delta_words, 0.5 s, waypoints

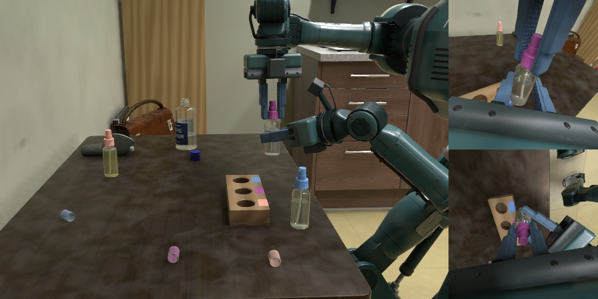R 100 202 930, 3 100 -5, 99 -2 12, 23. L 99 251 929, -77 28 57, 60 4 80, 32. Base. Camera 1111, 0 29 96, 100 0 0

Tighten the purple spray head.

R down 1 away 1 tipaway 2 cw 60 tipright 3 close 9 L near 1 tipaway 0 close 10 B500500500
